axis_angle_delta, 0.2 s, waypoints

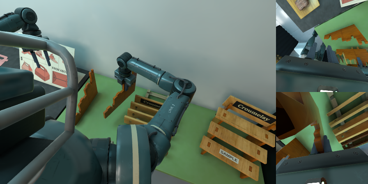R 511 -205 195, 4 -3 -100, -64 -77 0, 12. L 530 191 340, -34 -8 -94, 44 -89 -8, 34. Base. Camera -50 -185 859, 62 -11 -78, -6 -99 9

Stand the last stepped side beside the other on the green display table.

right position: -3.7 1.9 -3.7; rotation: 0.00 0.00 1.00 12.1; gripper: 0.0
left position: 0.0 0.0 0.0
base: 0.0 0.0 0.0
